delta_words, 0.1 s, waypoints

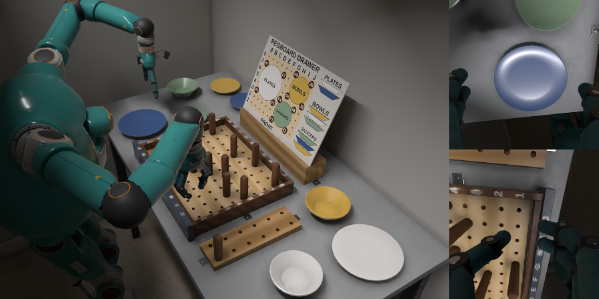R -101 820 854, -1 100 0, -80 -1 -60, 31, tips 0 -25 145, 12 24 147, -12 24 147. L -297 808 1425, 0 100 0, 32 0 -95, 126, tips 0 75 145, 12 -74 147, -12 -74 147. Base. Camera 974, -1 62 78, 100 2 0

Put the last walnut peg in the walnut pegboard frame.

R right 42 down 6 near 86 tipnear 1 tipright 1 open 1t500499500i500501500m500500500 L near 1 tipaway 0 B500500500
